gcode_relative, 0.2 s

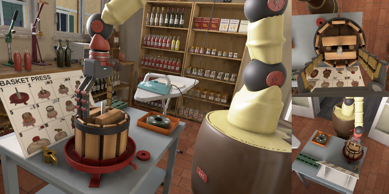R 564 -184 204, 0 0 -100, 73 69 0, 124. Base. Camera 644 467 460, -36 -89 -29, -93 34 11

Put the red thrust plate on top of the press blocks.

G91 G1 X-0.4 Y0.0 Z1.2
